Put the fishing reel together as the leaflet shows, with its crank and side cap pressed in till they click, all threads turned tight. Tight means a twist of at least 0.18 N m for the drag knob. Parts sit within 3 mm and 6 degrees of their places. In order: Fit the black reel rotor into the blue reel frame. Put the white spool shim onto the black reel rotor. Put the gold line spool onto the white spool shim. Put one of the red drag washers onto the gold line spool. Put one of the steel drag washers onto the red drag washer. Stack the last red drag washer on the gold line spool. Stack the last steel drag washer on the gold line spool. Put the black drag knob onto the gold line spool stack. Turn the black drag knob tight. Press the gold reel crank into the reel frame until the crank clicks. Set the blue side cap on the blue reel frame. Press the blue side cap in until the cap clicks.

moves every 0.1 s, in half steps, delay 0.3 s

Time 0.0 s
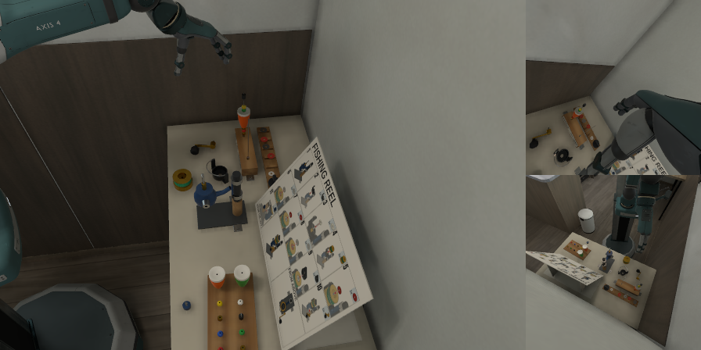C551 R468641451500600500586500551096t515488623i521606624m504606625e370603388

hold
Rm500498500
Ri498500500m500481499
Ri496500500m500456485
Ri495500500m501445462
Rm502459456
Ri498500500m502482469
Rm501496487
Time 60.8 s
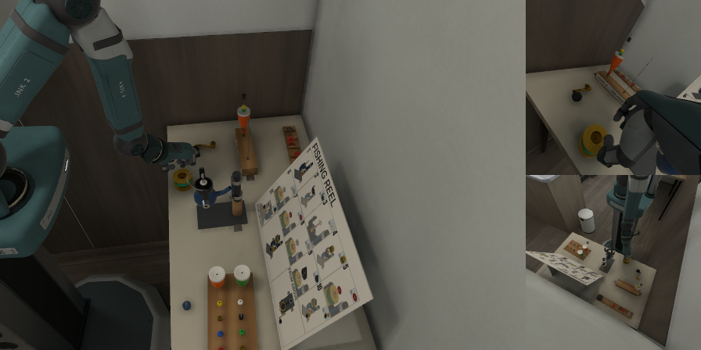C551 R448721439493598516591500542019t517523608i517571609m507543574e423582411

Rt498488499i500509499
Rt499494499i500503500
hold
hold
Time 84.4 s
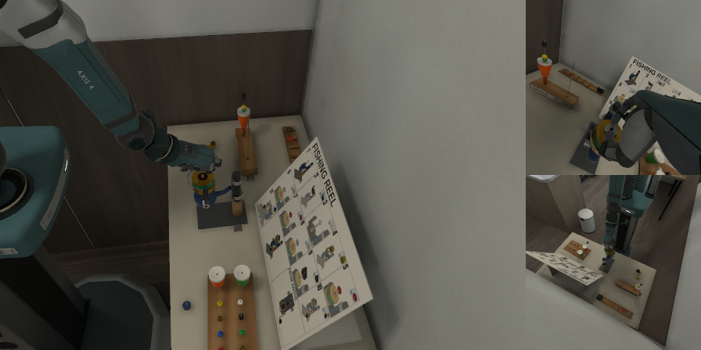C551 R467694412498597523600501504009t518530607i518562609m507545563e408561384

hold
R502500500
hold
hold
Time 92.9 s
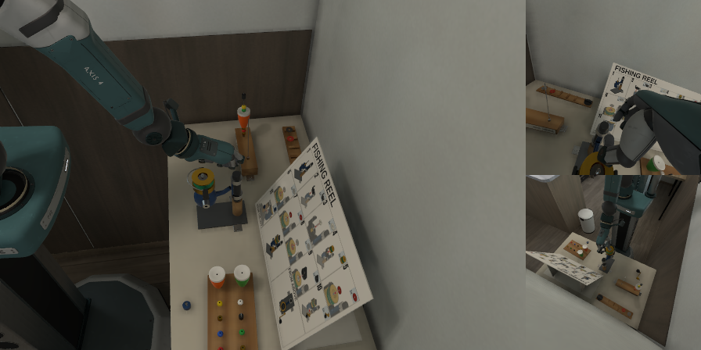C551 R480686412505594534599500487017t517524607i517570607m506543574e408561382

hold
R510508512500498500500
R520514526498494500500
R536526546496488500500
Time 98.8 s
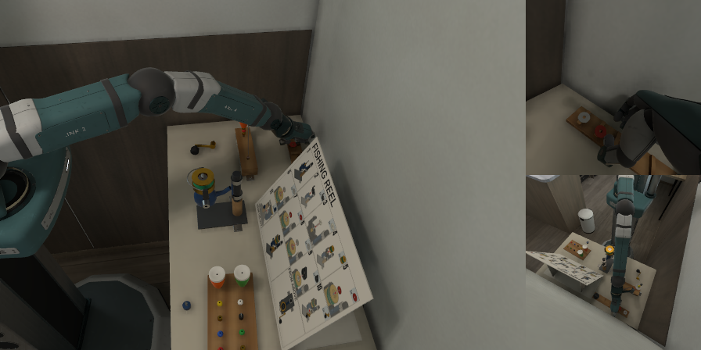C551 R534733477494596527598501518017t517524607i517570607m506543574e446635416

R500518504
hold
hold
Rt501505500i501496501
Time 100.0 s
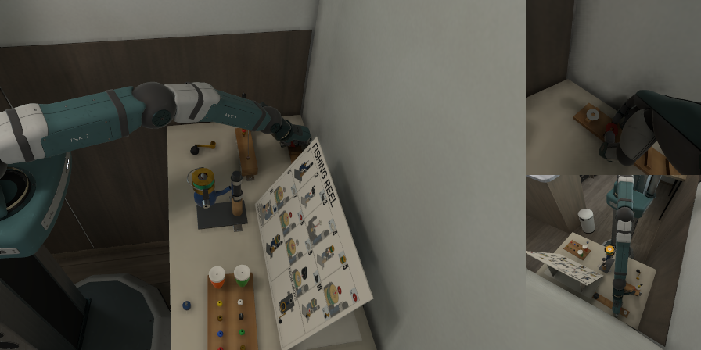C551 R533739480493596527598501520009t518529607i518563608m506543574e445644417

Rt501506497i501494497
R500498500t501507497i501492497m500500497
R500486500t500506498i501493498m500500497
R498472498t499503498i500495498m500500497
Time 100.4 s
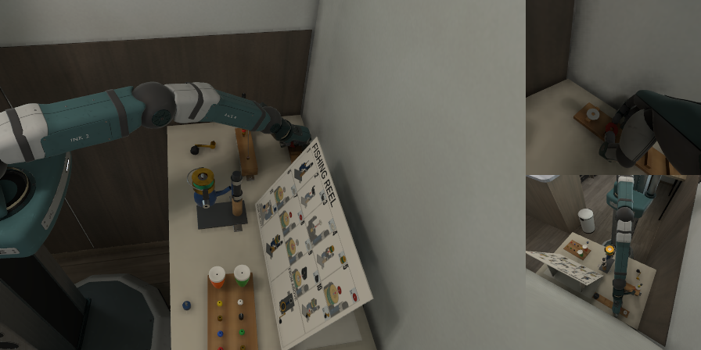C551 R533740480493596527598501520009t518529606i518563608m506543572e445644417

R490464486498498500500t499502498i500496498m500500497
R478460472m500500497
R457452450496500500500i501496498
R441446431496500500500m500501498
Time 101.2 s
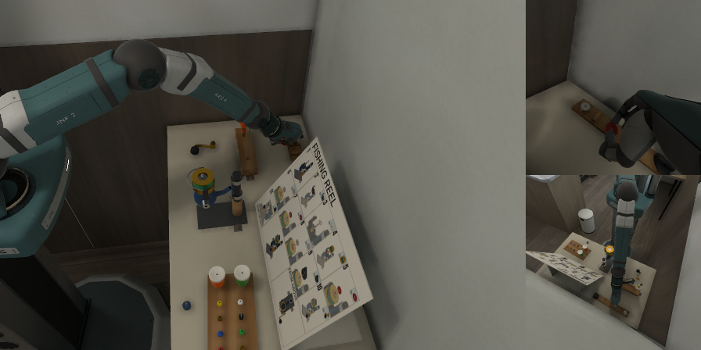C551 R525727470494597525598501520009t518530606i518563608m506544566e444617414

R417450421498504500500t500506497i501492497m500500499
R417450423500506500500t500507497
R415450423502508500500i502492496
R413450423502510500500
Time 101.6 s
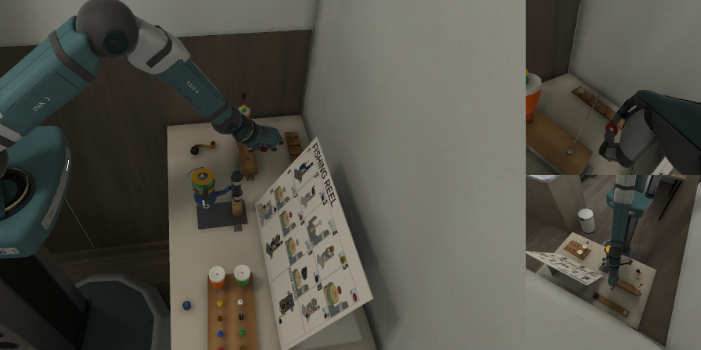C551 R505714449496597523598500519009t518530607i518563608m506545564e437593406

R413450423504512502500
R417450423504514502500
R421452423502514504500
R427458427502514504500
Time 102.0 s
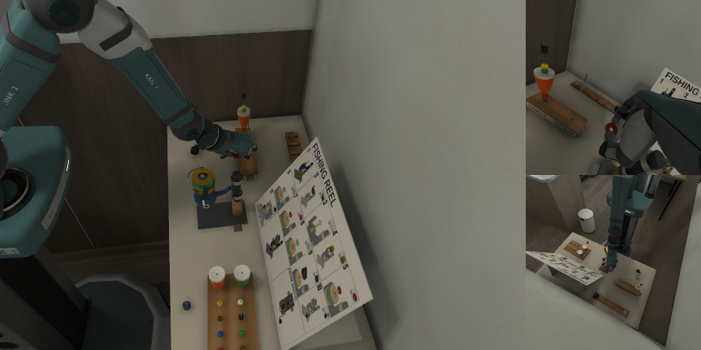C551 R487703433499597525599498513009t518530607i518562608m506545563e426576397

R445472441502512504500
R468486456500510504500
R490506474
R504518486500504502500t500506497i501493497
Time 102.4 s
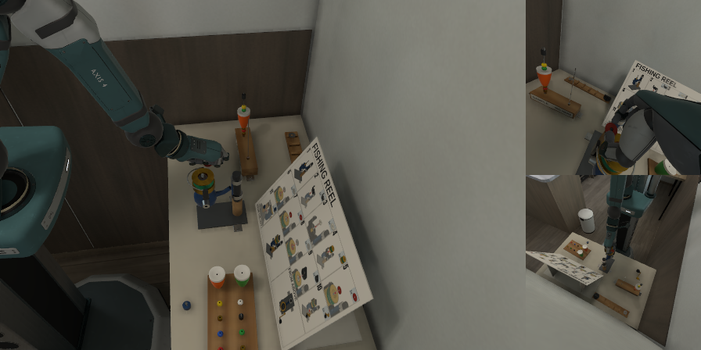C551 R471694418500596528600499503009t518530607i519562608m506545563e411563387

R508514494t500503498i500495498
R504504498i500496498
Rm500500501
R500500500
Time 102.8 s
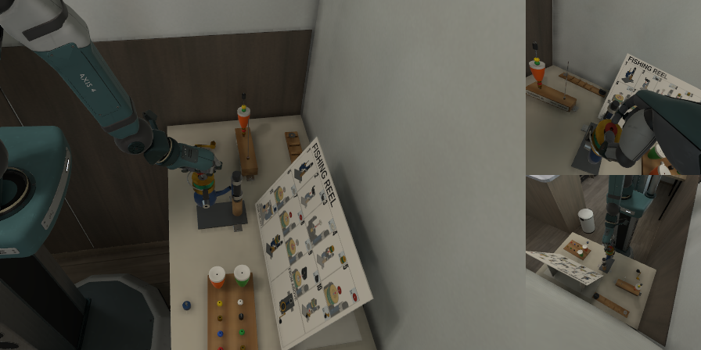C551 R468694412500596528600501498009t518530607i519562608m506545563e409562384

Rm500500502
hold
hold
R502502498500500500500
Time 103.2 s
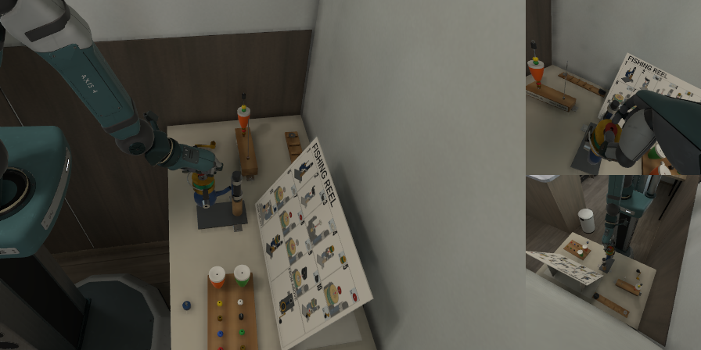C551 R468694412500596528600501498009t518530607i518563608m506545564e410562384

R504506496
R504506496
R502504498
R500504498500500500500
R500506498
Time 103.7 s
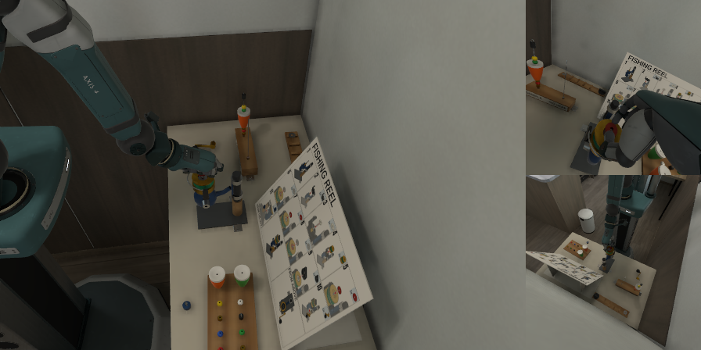C551 R468695412500596528600501497009t518530607i518563608m506545565e411562384

R500508500
R500506500t499502498
R500502500
hold
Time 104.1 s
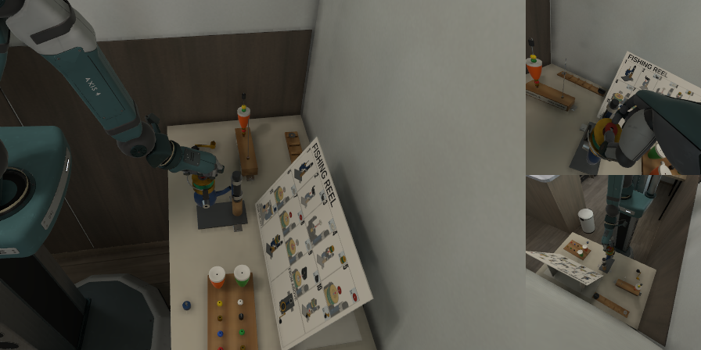C551 R468696411500596527600501497009t518530607i518563608m506545565e412563385

hold
R500502500t499501499i500498499
Rt501500500i500499500
Rt500498500i500502500
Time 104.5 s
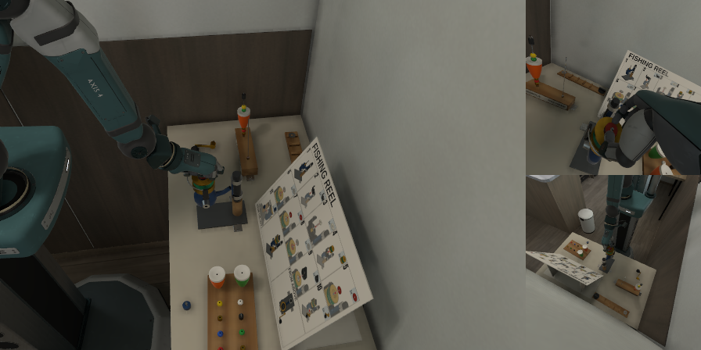C551 R468697411500596527600501497009t518530607i518563608m506545565e413564385

R500492500t500495501i500504500
R500470500t499494500i499507499m500499502
R500446498t499496500m500499505
R500424498m500500506
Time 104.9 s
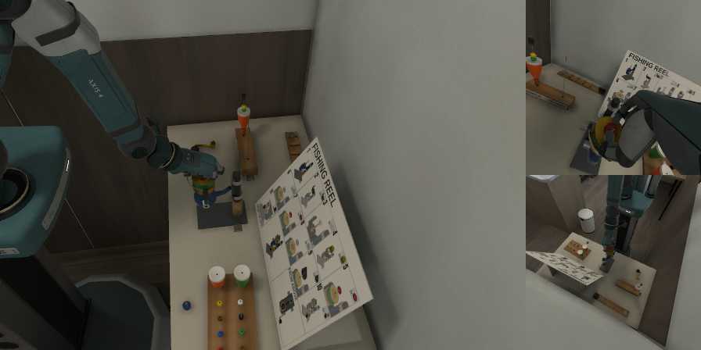C551 R468697411500596527600501497010t518529607i518563608m506545565e413564385

R500412500m500500506
R500426500
R500452500
R502478500m500500501
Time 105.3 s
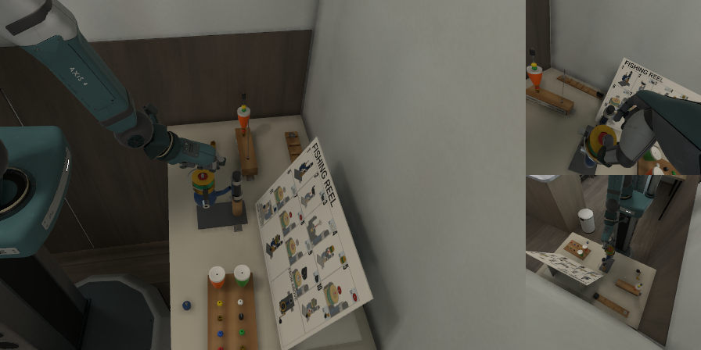C551 R469686411500596527600501497018t517524607i517570608m506544570e402558381

R500494502
Rm500500501
R500500500
B499500501
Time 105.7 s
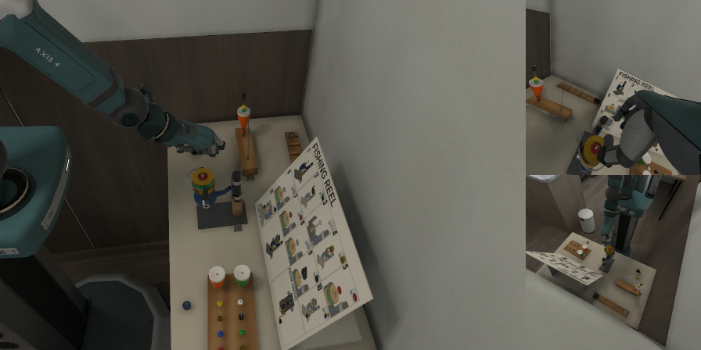C551 R469675411500596527600501497018t517524607i517570608m506544573e390554377

B494500509
B485500523
B475499540
R494496502 B467498553
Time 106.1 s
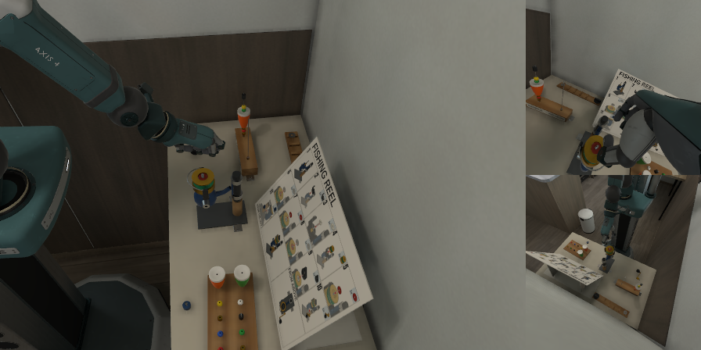C551 R468675411500596527600501497018t517524607i517570608m506544574e389554377

B461498563
B457497566
B457497568
R498500500 B459498563
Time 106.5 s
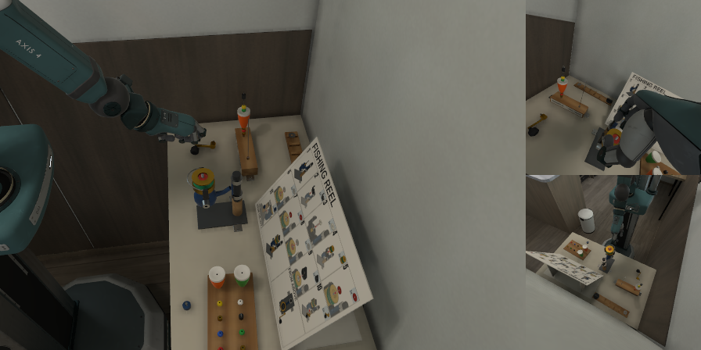C551 R453675422497596527600501508018t517524607i517570608m506544574e379554380

B464498555
B471499545
B481499530
R504500500 B492499514
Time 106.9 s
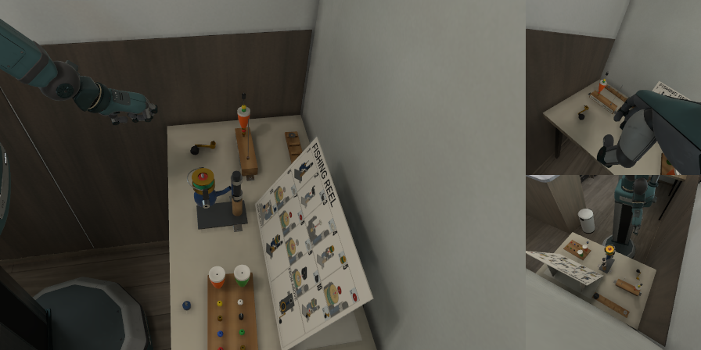C551 R423674438492596526596501528018t517524607i517570608m506544574e358554381

B505500506
B520500509
R504502502 B535500517
B546501524
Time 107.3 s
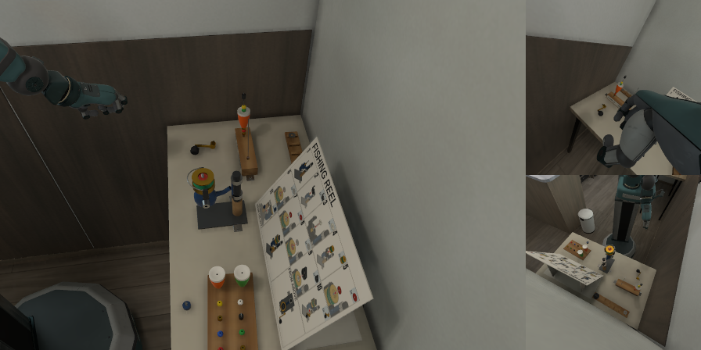C551 R407674442489596525593501537018t517524607i517570608m506544574e348554380

R503502503 B554501529
B556501529
B552501527
R498500499 B544501523
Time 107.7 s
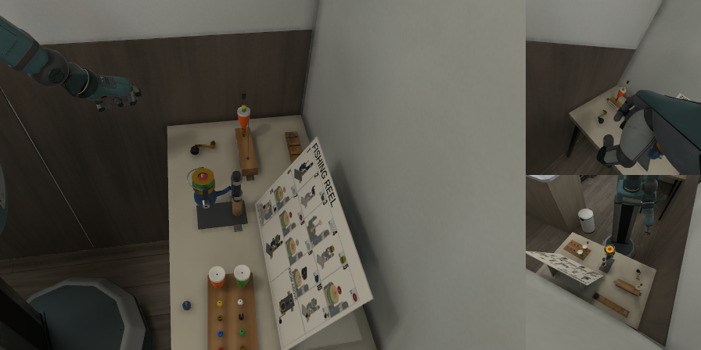C551 R415674452488596525591501541018t517524607i517570608m506544574e359554387

B532500516
R498498496 B517500508
hold
hold
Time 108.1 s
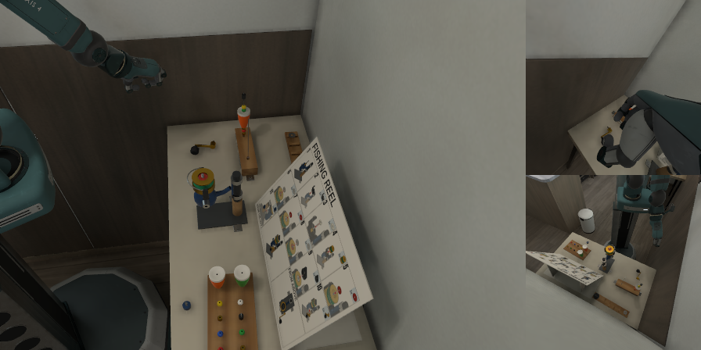C551 R428675471486596523587501549018t517524607i517570608m506544574e377554401

hold
hold
hold
hold
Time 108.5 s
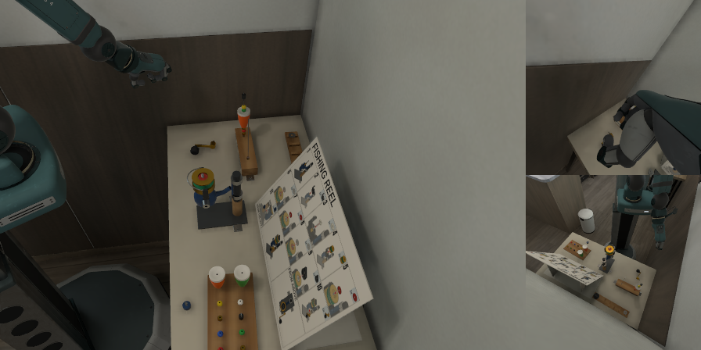C551 R429674474486596523587501550018t517524607i517570608m506544574e380554404

hold
hold
E497500
E479497
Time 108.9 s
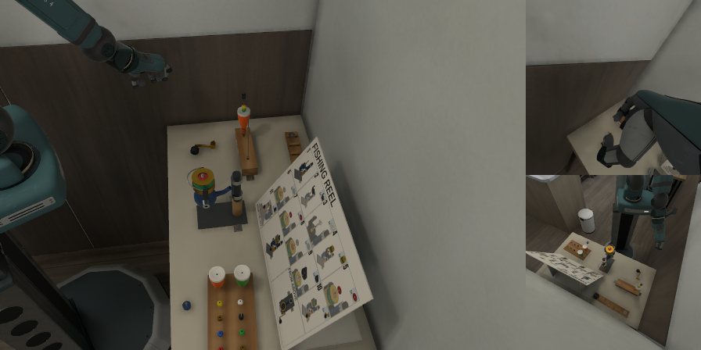C551 R430675474486596523587501550018t517524607i517570608m506544574e380554404

E449493
E418489
E398487
E398487
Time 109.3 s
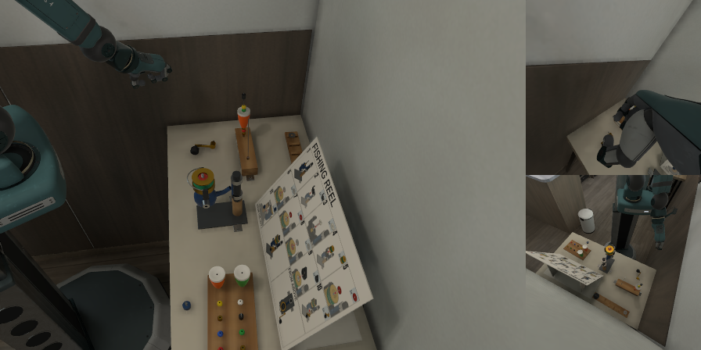C551 R430675474486596523587501550018t517524607i517570608m506544574e380554404

E417489
hold
hold
hold
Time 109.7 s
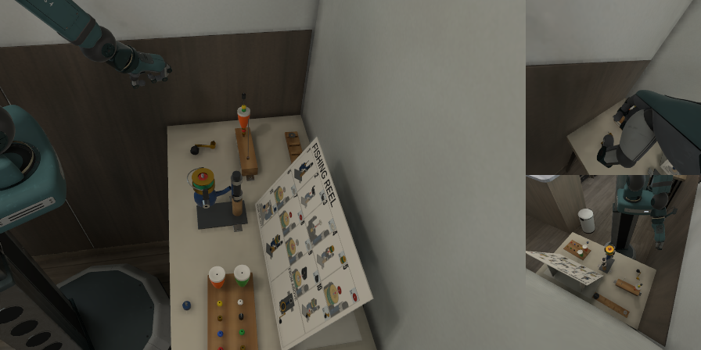C551 R430675474486596523587501550018t517524607i517570608m506544574e380554404

hold
hold
hold
hold
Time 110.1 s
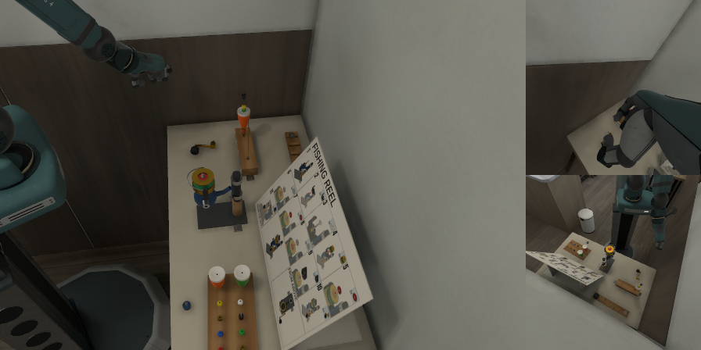C551 R430675474486596523587501550018t517524607i517570608m506544574e380554404

R516506497502504498500
R538516494502508498500
R566528493500512496500
R592538494500514494500
R608546493498514496500
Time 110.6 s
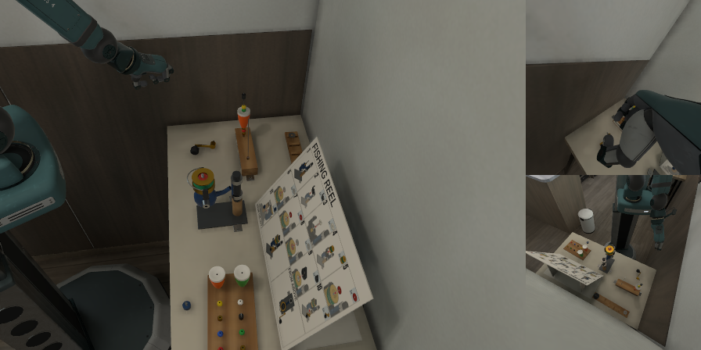C551 R432675473487596524588500548018t517524607i517570608m506544574e381555404

R614548495494512496500
R618550499492508496500
R618552503492506498500
R618554505490504498500
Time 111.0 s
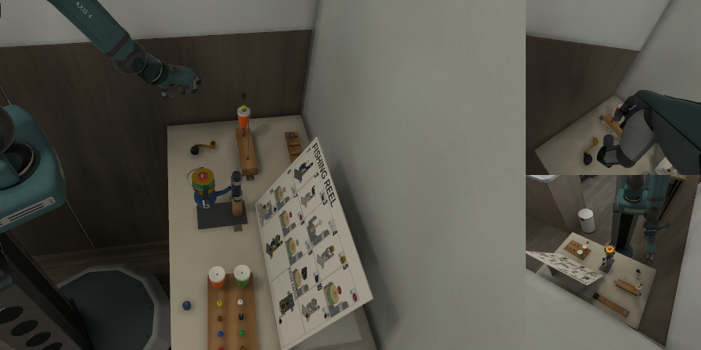C551 R452684473491597524592498539018t517524607i517570608m506544574e394559413

R618554509490502498500
R617554511490500498500
R617554513490498498500
R617556515490496498500
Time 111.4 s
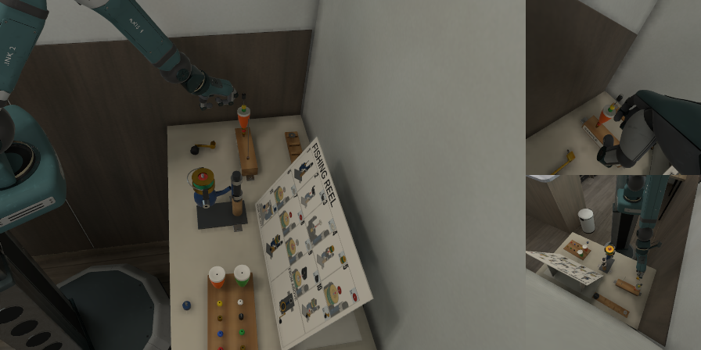C551 R477696474493598517593501536018t517524607i517570607m506544574e412571421

R613556519490494498500
R611558521490492496500
R611560523492490494500
R607562526492490492500
